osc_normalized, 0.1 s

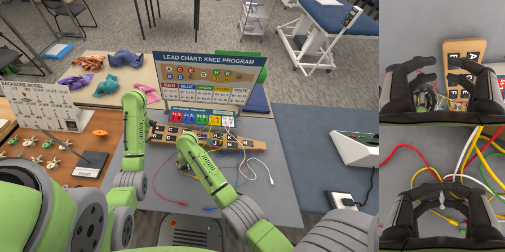R 399 51 760, 2 1 -100, 40 -91 0, 0, tips 18 -5 131, 18 4 132, -18 10 130, -18 -10 130. L 492 264 871, 0 0 -100, 99 -12 0, 19, tips 18 17 130, 18 -18 130, -18 -18 130, -18 18 130. Base. Camera 105 9 1543, 57 6 -82, 11 -99 0

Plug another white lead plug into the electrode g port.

[0.000, 0.000, 0.000, 0.000, 0.000, 0.000, 1.00, 0.000, 0.000, 0.000, 0.000, 0.000, 0.000, 0.000, 0.000, 0.000, 0.000, 0.000, 0.000, 0.000, 0.000, 0.000, 0.000, 0.000, 0.000, 0.70, 0.000, 0.000, 0.000, 0.000, 0.000, 0.000, 0.000, 0.000, 0.000, 0.000, 0.000, 0.000, 0.000, 0.000, 0.000]
